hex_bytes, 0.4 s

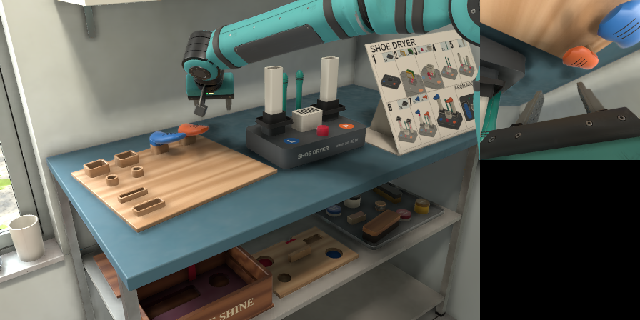R -79 338 1089, 1 71 70, -100 1 0, 65. Camera 471, -1 41 91, 100 3 0

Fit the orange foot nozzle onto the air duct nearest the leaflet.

7B29258895D38F8581686
